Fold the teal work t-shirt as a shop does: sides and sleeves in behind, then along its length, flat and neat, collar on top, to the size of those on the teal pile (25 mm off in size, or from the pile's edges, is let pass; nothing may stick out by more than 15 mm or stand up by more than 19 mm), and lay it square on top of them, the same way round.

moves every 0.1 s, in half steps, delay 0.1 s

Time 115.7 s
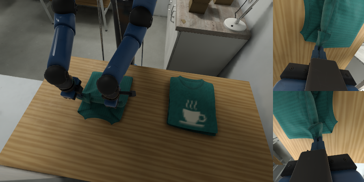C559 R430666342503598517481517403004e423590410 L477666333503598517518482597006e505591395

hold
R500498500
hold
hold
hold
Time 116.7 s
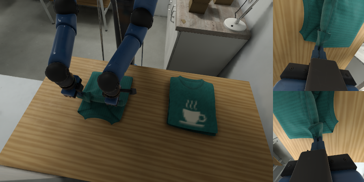C559 R430665344503599515481515403004e423593414 L478665335503599515518485597006e506594398

R505484528492500501500 L505484528492500501500
R506482533492500501500 L506484531492500501500
R506480535492500503500 L506482535492502501500
R507478537490500503500 L507478537490502501500
R509478537490500501500 L509478539488500502500
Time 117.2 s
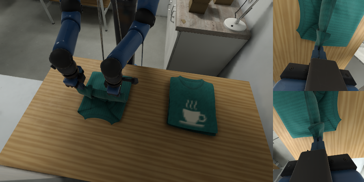C559 R432660353501600507481507402004e423600427 L479660343502600507519493598006e510600411

R507476539490500501500 L509478539488500502500
R507476539490500503500 L507476539490500503500
R509476539490500503500 L507476539490500503500
R509476539490500501500 L507476539490500501500
R507476539490500501500 L507476539490500501490
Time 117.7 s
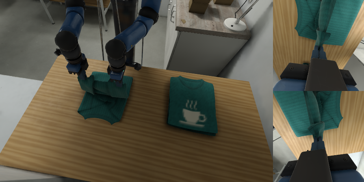C559 R434653363499600497481497402004e422605442 L481653354499600496519504598006e516605426

R507474539490500501500 L507474539490500501500
R507472537490500501500 L509474539492500501500
R509472537492500501500 L509472537492500501500
R509470537494500503500 L507470537492500501500
R507468537494500503500 L507468537494500501500
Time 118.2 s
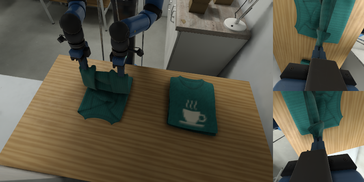C559 R436646374498599488481488403004e421607456 L483646365498599487519513597005e522607438

R507468537494500501500 L507468537494500503500
R507468537494500501500 L508468535494500503500
R509470537492500501500 L509470537494500501500
R507472537492500501500 L507472539494500501500
R507474537494500503500 L507474539492500501500
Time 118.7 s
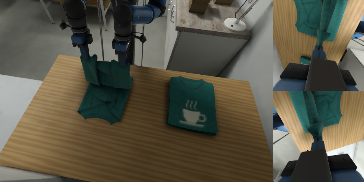C559 R438637384497598481481481404004e418608466 L485637375497598481519519596005e528607448

R509478539494500503500 L507478539492500501500
R509482541494500501500 L509484539
R507486541496500501500 L509486541496500501500
R507490543 L507488543
R510492545498500500500 L508490545
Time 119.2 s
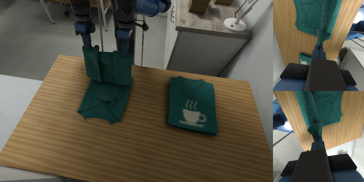C559 R440632396495597477481476405004e414607476 L488632387496597476518525595005e536606457

R509492543 L509492543
R509492541 L509494541498502500500
R507494537 L509496537
R506496533498500500500 L506496533
R506498530 L506498530
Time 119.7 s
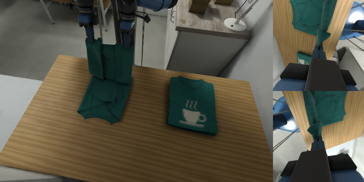C559 R442630407495597476481475405004e407605483 L490630398496597475519526595005e546603463

R505498524 L505498524
R504500518 L504500518
R502500514 L504500514
L501500508
hold
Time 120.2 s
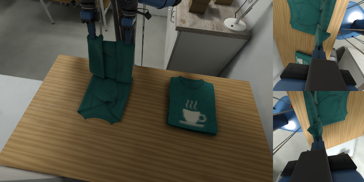C559 R443630413495597475481475405004e402603486 L491630403496597475519526595005e552601465

hold
hold
hold
L500498500
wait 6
R500506500e498506502 L500506500e502506502
R500520500e498520502 L500522500e502520502
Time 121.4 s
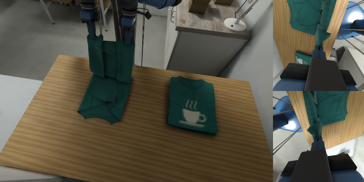C559 R443630412495597475481475405004e402603486 L491630403496597475519526595005e552601465

R500534502e498534500 L500534500e502534502
R500538500e498540500 L500538500e502540500
R500530500e500536500 L500530500e502534500
R500516500e500520500 L500516500e502520500
hold
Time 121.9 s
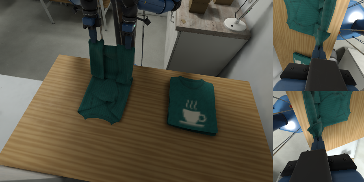C559 R443638413495597475481475405004e402611487 L491639403496597475519526595005e552609465

hold
hold
R500500500
hold
hold
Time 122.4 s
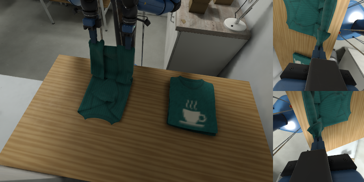C559 R443639413495597475481475405004e402611486 L491639403496597475519526595005e552609465

B499500500
B491500500
B476500500
L501498506498500500500 B461500500
B452500500
R504494516496500501500 B449500500
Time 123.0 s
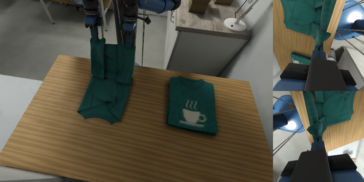C559 R445639420495597476481476405004e403612496 L492640411496597476519525595005e554609474

B452500500
B463500500
B479500500
R496504484
hold
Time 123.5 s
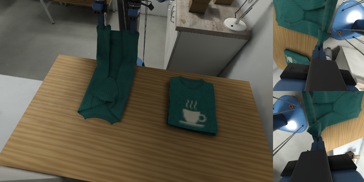C559 R450638445495596474481473405004e407611518 L497638436496596473519527594005e558609496

hold
hold
hold
hold
hold
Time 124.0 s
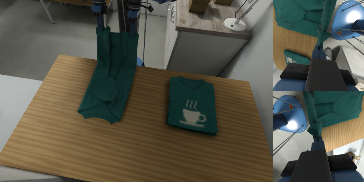C559 R449639443495597475481474405004e407611517 L497639434496597475519526595005e558609496

L499500496
hold
hold
hold
hold
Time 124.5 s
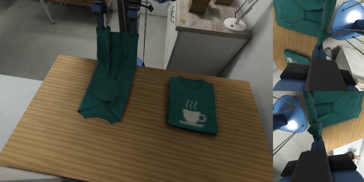C559 R449639443495597475481474405004e407611517 L497639434496597475519526595005e558609496

hold
hold
hold
hold
hold
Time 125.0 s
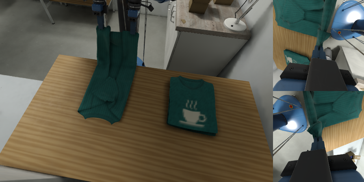C559 R449638443495597475481474405004e407611517 L497639434496597474519526595005e558609496

hold
hold
B503500500
B510500500
B520500500
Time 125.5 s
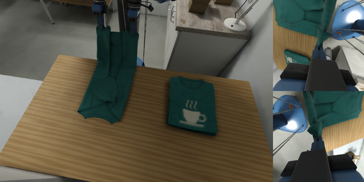C559 R449638443495597474481474405004e407611517 L497639434496597474519526595005e558609496

B528500500
B533500500
B537500500
B538500499
B536500499
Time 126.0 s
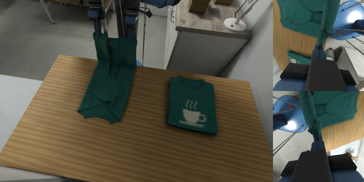C559 R446639428495597475481474405004e404611502 L494639418496597475519526595005e555609480

B531500500
B525500500
B518500500
B510500500
hold
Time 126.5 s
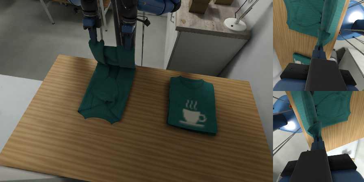C559 R443639412495597475481475405004e401611486 L491639402496597475519526595005e552609465

hold
hold
hold
hold
hold
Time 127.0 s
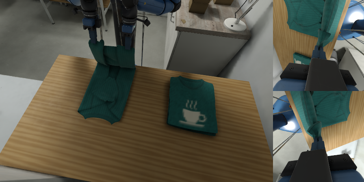C559 R443638412495597474481474405004e401611486 L491639403496597474519526595005e552609464

hold
hold
hold
hold
hold
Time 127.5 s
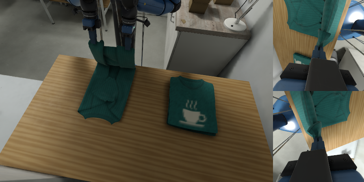C559 R443638412495597475481474405004e401611486 L491639402496597474519526595005e552609464

hold
R499500494 L499500494
R499500490 L499500490
R496502484 L496500484
R496502480502500500500 L496502480502500500500
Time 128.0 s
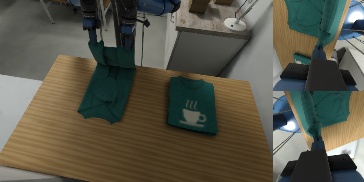C559 R443639411495597475481474405004e402612485 L491639401496597475519526595005e551610464

R495504476 L495504476
R495506472 L494504470
R494508467500500500500 L494506467502500500500
R493508463502500500500 L494508465
R493510463 L493508463502498500500
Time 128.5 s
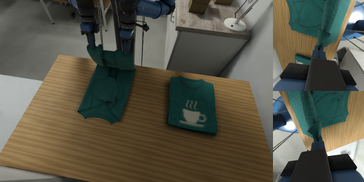C559 R441640403496597476481476405004e408613482 L489640394496597476519524595005e543612462

R493512463502500500500 L493510463
R494514465504500499500 L491512463502500500500
R494514465504500499500 L492514465504500499500
R494516465504500499500 L494516465506500499500
R492520467504500499500 L494518465504500499500
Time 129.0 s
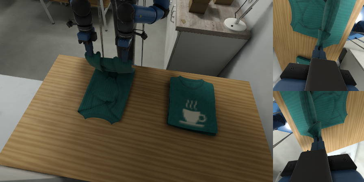C559 R440644393496598480481479404004e414615474 L487644384496598479518521596005e535615455

R492522467504500499500 L494522467504500499500
R494522467504500499500 L494524469504500499500
R494524469504500499500 L494524467504500499500
R494526469504500499500 L494524467504500499500
R494526467504500499500 L494526469506500499500
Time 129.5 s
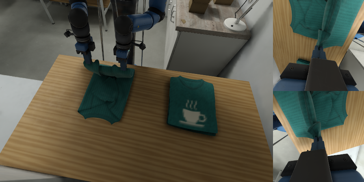C559 R438650384497599484481484403004e418616466 L485650374497599484518517597005e528616448

R494526469504500499500 L492526469
R494526469504500499500 L494528469504500498500
R494526470504500499500 L494528470506500497500
R494526470504500499500 L494526470506500499500
R492526471506500497500 L494526470504500499500
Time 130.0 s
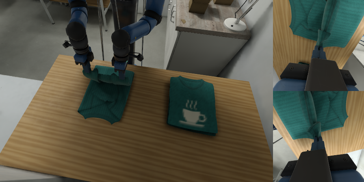C559 R436658375497599489481488402004e420616458 L483658366498599489519511598005e523616440

R492526471506500497500 L495526472504500499500
R495528472506500499500 L495526472506500499500
R495528474506500499500 L495528472506500499500
R495528472506500499500 L495530472506500499500
R495530472506500499500 L495530474506500499500
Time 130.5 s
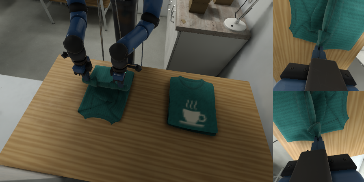C559 R434666367499600495481495402004e421615449 L482666358499600494519506598005e519615432

R495530474506500499500 L495528474506500497500
R495530474504500499500 L495530474506500497500
R495530472504500499500 L495530472506500499500
R495530474506500497500 L495528472506500499500
R495528474506500497500 L495528472506500499500
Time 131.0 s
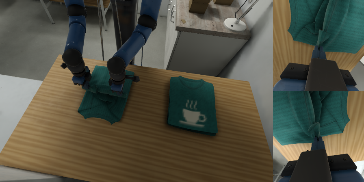C559 R433674360500600500481500402004e422613439 L480674350500600500519500598004e515613422

R495528472506500499500 L495530474506500499500
R495528472508500499500 L495528474506500499500
R495528474508500499500 L495526474508500499500
R495526474508500499500 L495526474508500499500
R495522476506500499500 L495524476506500499500
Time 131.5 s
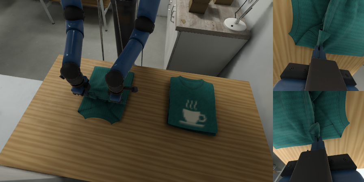C559 R431683352501600507481507402004e423609426 L479683343501600507519493598004e510609411

R497520480504500499500 L496520480506500499500
R498518484504500499500 L498516484
R498514486504500498500 L498514486504500499500
R499510490504500498500 L499510490
R497506494 L497506492
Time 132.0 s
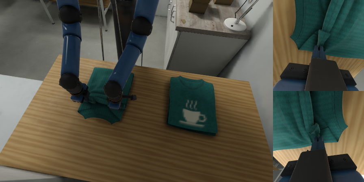C559 R431688347502599512481512403004e423603415 L478688338502599512518487597004e507604400

R498502496 L498504498
hold
L500500500
hold
hold
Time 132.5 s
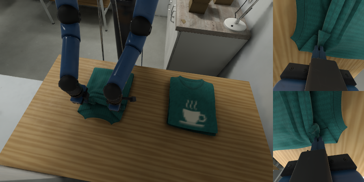C559 R430689346503599513481513403004e423601412 L478689337502599513518487597004e506602398

R499502496 L499500496
R499502494 L499500492
R497500490 L500500488
R497500488 L500502488
R497500488 L500502488
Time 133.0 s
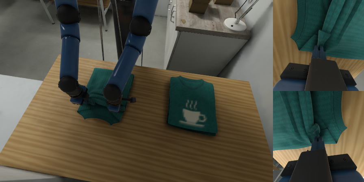C559 R430690345503599513481513403004e423600411 L478689335502599513518487597004e505601396

R497500488 L500500486
R495500489 L500502486
R497500488 L500502486
R497500488 L498500488
R497502492 L499500490
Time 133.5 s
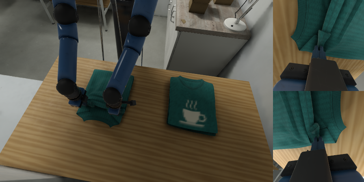C559 R429690342503599513481513403004e423596406 L478690332502599513518487597004e504597391

hold
R500500500
hold
hold
R500500500502500500514 L500500500502500498513
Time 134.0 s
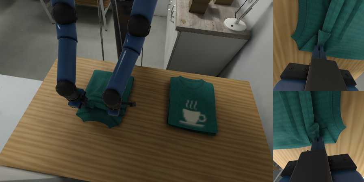C559 R429690341503599513481513403004e422595404 L477690330502599513518487597004e503596389

hold
hold
hold
hold
hold
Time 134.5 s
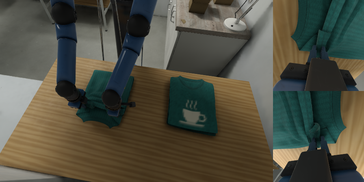C559 R428690340503599514481514403018e423594403 L477690330503599514518486597017e503595388

R500498498498500500514 L500500498500500500514
R499500492 L499500492
R498502486500500500515 L498500486500500500515
R498500484 L498500484
R496498486500500500512 L496500482500500500512
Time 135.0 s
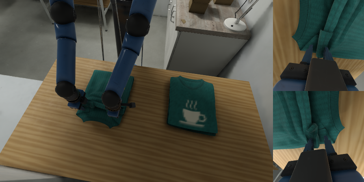C559 R428690339503599513481514403046e423591400 L477690329503599514518486597045e502592385

R497498490e501440447 L496498484e479434444
Re502438449 L499494490e482438452
Le491468477
R500498502e501496496 Le497492492
Re501506504 Le500498500
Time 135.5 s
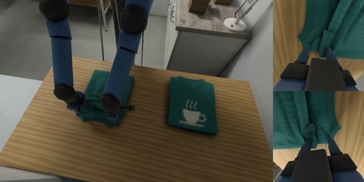C559 R428690337503599513481514403058e423579389 L477690325503599513518486597057e498579374

Re501506506 Le500498500
Re501504504 Le500498500
Re501504504 Le500498500
Re501504504 Le500498500
L500498500
R500488500e500490500 L500488500e500490500
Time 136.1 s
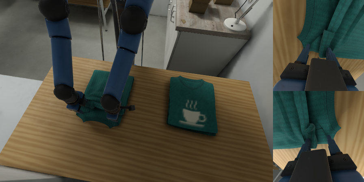C559 R428690337503599514481514403058e423579389 L477690326503599514518486597057e498579374

R500472500e501480506 L500472500e500474500
R500462502e501466504 L500462502e500462500
R501462504e500462502 L501462504e500462500
R501472504e500472502 L500472502e500472502
R500486502e500488500 L500486500e500488500
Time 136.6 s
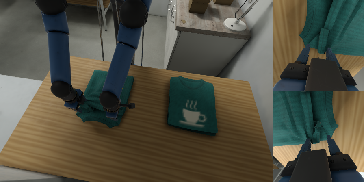C559 R428683337503599513481514403058e423572389 L477682326503599514518486597057e498572374

Re500498500 Le500498500
R500500498
hold
hold
hold
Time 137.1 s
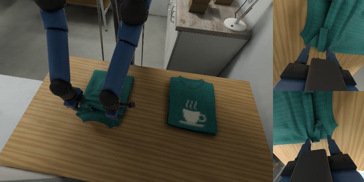C559 R428681337503599513481514403058e423570388 L477681325503599514518486597057e498571374

hold
L500500498
L498500496498500502500
L495500495
L495496493498498502500e503514512
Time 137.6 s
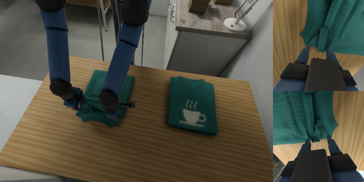C559 R428681337503599513481514403058e423569388 L476681325502599513518487597057e498572375

L495496493496498502500e508526519
L495496495496500502500e509530523
L494492497497500504500e511532527
L494490497497498504500e512536531
Re501504504 L496488499495498505500e514536532
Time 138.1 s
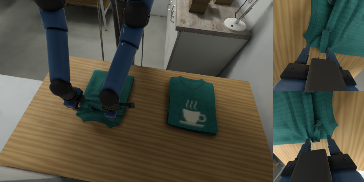C559 R428681337503599513481514403058e423569388 L475680323499599510518490598057e500579380

Re499510506 L496484502495500505500e515536536
L497480504495500505500e517536538
L497478508495500505500
L500474514495500507500
L500470518495500507500
